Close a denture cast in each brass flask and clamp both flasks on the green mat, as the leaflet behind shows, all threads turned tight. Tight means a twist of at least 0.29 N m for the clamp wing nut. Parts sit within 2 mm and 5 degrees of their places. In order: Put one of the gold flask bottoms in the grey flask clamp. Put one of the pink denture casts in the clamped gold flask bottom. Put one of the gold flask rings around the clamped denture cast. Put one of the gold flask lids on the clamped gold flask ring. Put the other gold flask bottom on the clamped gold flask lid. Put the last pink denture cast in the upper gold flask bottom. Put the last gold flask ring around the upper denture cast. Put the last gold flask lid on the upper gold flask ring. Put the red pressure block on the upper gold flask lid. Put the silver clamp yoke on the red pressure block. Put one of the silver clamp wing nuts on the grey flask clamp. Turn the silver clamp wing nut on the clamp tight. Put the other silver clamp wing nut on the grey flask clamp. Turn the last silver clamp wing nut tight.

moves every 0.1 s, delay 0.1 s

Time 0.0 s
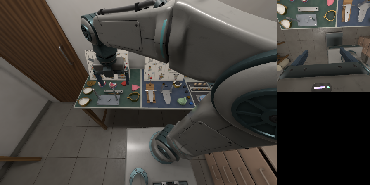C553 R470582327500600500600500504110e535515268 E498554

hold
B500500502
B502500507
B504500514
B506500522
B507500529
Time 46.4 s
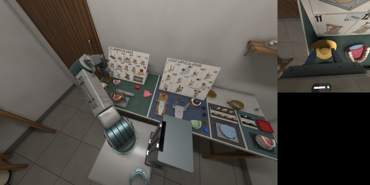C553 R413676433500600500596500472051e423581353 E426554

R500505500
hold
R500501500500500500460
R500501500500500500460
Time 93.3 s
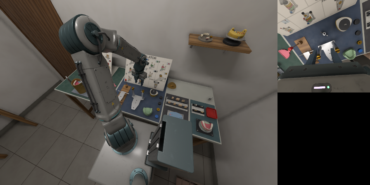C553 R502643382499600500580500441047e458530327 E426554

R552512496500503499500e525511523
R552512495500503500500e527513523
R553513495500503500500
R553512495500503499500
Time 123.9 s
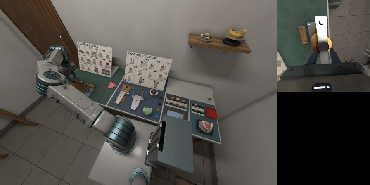C553 R358641393493598482468481407042e399577324 E426554

hold
hold
R500490500
R503477499
R518470499500498500500
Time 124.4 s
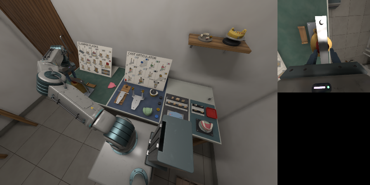C553 R358639392494598481468480407042e400576325 E426554

R535474498501495500522
R546486498502494500500
R551498498502493499500e504478483
R554504499502492499500e504482486
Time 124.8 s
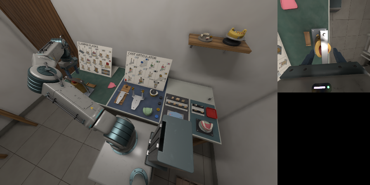C553 R370629392494598483474482405064e403565320 E426554

R555505499502492499500e506483489
R555504499502493499500e508483492
R555504498502493499500e509484495
R554504499502492499500
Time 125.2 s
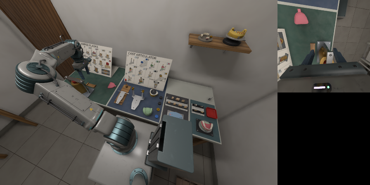C553 R394631392497599485484485402064e405557315 E426554

R554504499502492499500
R554504499502493499500
R554504499502493500500
R554504499502492500500e514488505
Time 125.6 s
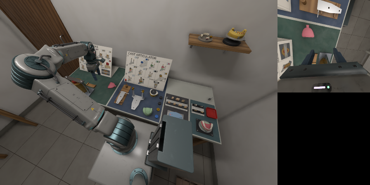C553 R417633391499599488496488401064e411551314 E426554

R554504499502492500500e514490507
R554504499502493499500
R554504499502493499500
R554504499502493500500
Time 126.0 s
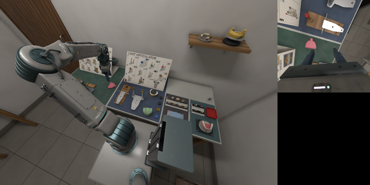C553 R441635391500600491507491401064e418545317 E426554

R554504499502492500500
R553504499503492500500
R553504499503493500500e522494515
R554505498502493500500e522496517
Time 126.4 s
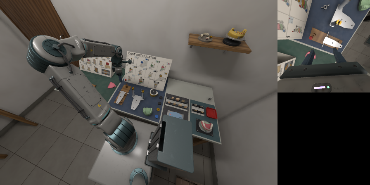C553 R464636390500600494518494402064e428541323 E426554

R553507499502493500500e525497519
R552512499502493500500e527499521
R549518499502493500500e527503524
R543528499502494500500e525509527
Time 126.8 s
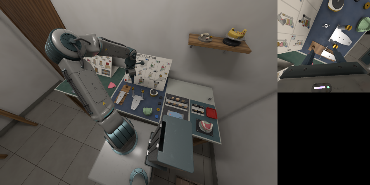C553 R487640390500600497529497404064e439539331 E426554

R536537500501495500500
R526545500501496500500
R516547500
R508541499501499500500
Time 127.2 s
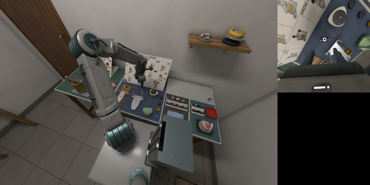C553 R503655390500600499536499407064e449545343 E426554

R503531500
R501517500
R500506500
hold
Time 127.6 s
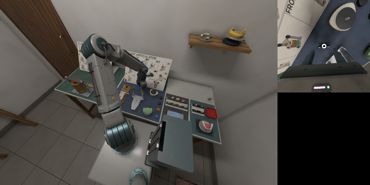C553 R505669390500600500537500407064e453551351 E426554

hold
hold
R503511500
R505523500500501500500
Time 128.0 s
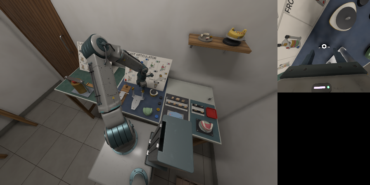C553 R505670390500600500537500407064e453551351 E426554

R504525500e504516514
R501519500
R500510499
R500503500
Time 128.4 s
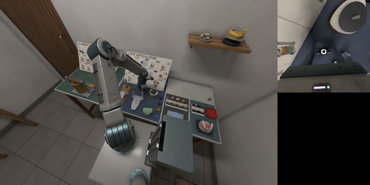C553 R507679389500600499536500407064e455557356 E426554

R500500500
R499500500500500500460
R500500500500500500460
R500500500500500500460
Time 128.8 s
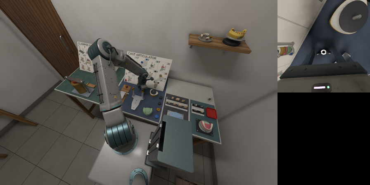C553 R507680389500600500536500407050e455558356 E426554

R500500500500500500490
R500500500500500500490
R500500500500500500490
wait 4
R500488500
R500474500
R499460499
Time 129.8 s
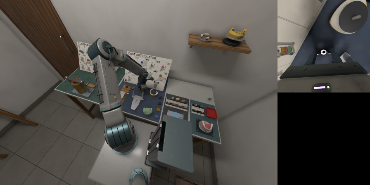C553 R507678389500600500536500407048e455557355 E426554

R498453499500499500500
R492450499500495500500
R484451499499490500500e487475469
R473456499499484500500e485477467
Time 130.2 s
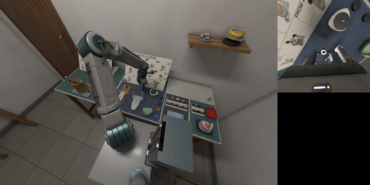C553 R505659389500600500539500408048e452546345 E426554

R463464499500479500500e486478465
R455475498500474500500
R451483498500471500500
R448488499500469500500
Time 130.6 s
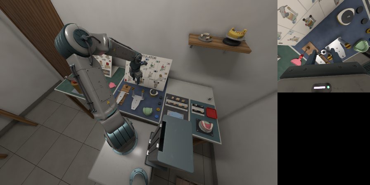C553 R490643389500600500565500424048e446536330 E426554

R447491499500469500500
R447492499500469501500
R448492499500469501500
R448491499500469500500
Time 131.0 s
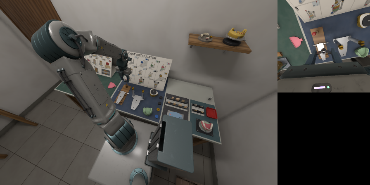C553 R468638388500600500592500461048e443531319 E426554

R447491498500469500500
R447492498500469500500e491499489
R448492498499469500500e490501492
R447492499500469500500e491502494
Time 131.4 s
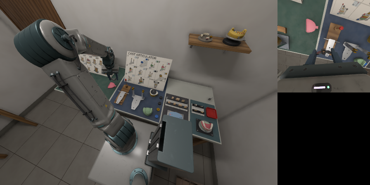C553 R445635387501600500600499507048e440529313 E426554

R447492499500469501500e492502495
R448491499500469501500
R448491499500469500500
R447492499500469500500
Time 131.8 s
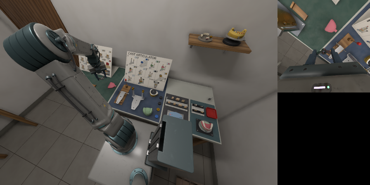C553 R422631387500600500586500552048e436530311 E426554

R447492498500469500500
R448491499500469501500
R448492499500469501500
R449496499500470500500
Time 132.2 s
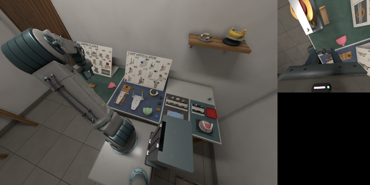C553 R399627386501600500553500585048e431533312 E426554

R454503499500473500500
R470513499500482501500
R487521500500492501500
R497515500
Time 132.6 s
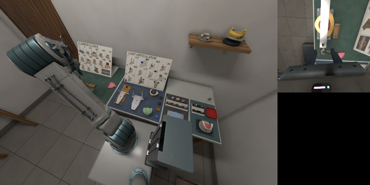C553 R380629385501600500517500599048e424539316 E426554

hold
R500500500500500500500
hold
hold
